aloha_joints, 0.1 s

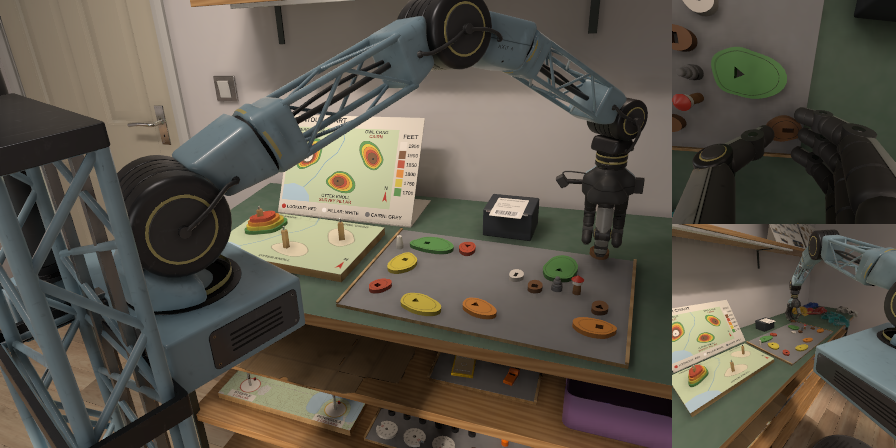R joints 12 65 -7 58 8 57 -41, 915 -228 66, 1 0 -100, 93 37 1, 32, tips 0 -25 176, 30 22 177, 0 29 179, -30 22 177. Torso joints 565. Base. Camera -219 -661 661, 59 69 -42, 73 -68 -9
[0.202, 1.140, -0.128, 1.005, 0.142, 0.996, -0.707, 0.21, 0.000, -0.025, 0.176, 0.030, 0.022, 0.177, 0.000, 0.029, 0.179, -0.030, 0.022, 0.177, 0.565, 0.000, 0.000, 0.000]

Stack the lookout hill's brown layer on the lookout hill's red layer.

[0.169, 1.017, -0.100, 1.142, 0.106, 0.980, -0.795, 0.11, 0.000, -0.019, 0.174, 0.030, 0.021, 0.177, 0.000, 0.021, 0.177, -0.030, 0.021, 0.177, 0.566, 0.000, 0.000, 0.000]
